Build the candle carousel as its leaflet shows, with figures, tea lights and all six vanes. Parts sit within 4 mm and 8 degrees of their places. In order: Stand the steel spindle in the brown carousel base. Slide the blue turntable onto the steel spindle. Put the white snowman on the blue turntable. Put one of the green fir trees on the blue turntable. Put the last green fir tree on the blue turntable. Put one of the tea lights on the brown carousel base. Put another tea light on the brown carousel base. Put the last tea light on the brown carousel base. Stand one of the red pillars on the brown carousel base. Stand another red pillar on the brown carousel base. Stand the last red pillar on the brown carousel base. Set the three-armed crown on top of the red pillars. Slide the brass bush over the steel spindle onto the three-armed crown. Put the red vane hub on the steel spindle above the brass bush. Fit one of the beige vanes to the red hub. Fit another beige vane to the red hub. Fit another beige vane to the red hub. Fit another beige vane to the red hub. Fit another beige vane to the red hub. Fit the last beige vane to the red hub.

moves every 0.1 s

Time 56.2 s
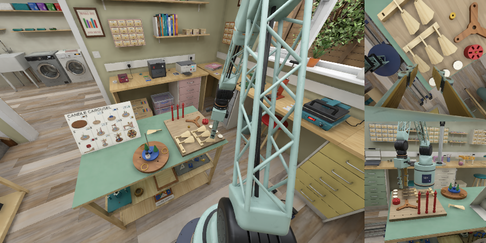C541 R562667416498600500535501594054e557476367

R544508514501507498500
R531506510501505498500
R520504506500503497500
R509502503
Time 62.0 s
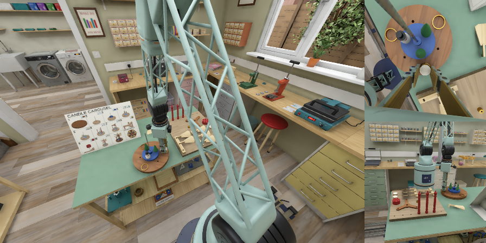C541 R469674387500600501510499600037e488477355

R500506500
R500506500
R500506500
hold
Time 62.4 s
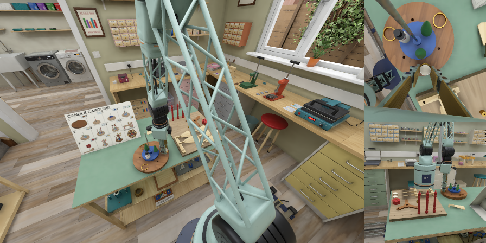C541 R469676387500600500510500600037e487479357

R500501500
hold
hold
R500501500500500500515
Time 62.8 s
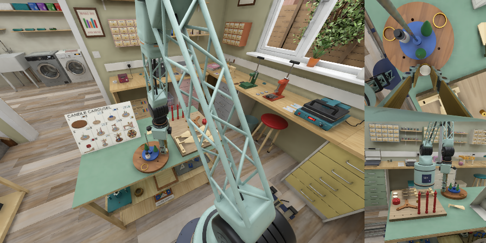C541 R469676387500600500510500600037e487479357

hold
hold
hold
hold
hold
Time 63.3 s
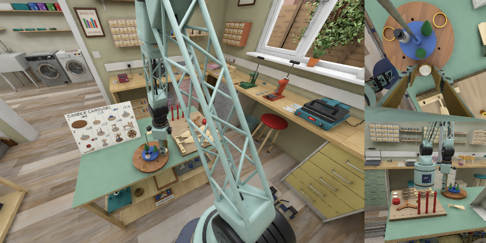C541 R469677387500600500510500600052e487479357

R500492500
R501484501
R508477504500501500500
R517477508500502500500
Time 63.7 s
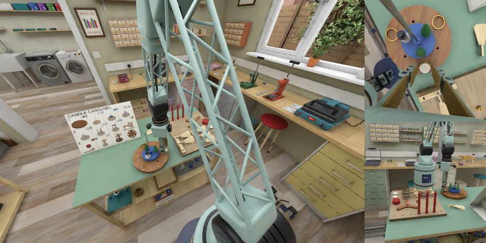C541 R470672387500600501510499599052e490475354

R531484515500504500500
R543493520499506500500
R550499525499508500500
R554498526500508499500
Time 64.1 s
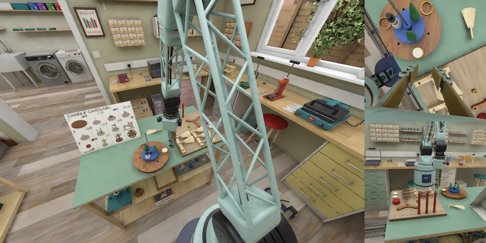C541 R487666395499600500518500598052e504472356

R555497526501508498500
R555498526501508498500
R555498526500508498500
R555498527500508498500
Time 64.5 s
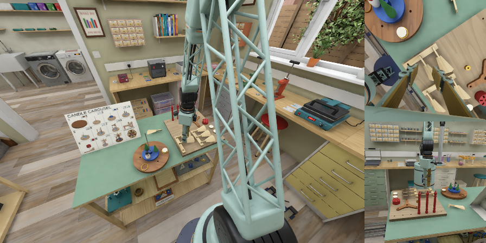C541 R510665406498600500530501596052e521472362

R555498527501508498500
R555498526501508497500
R556498526501508497500
R556499526501508497500
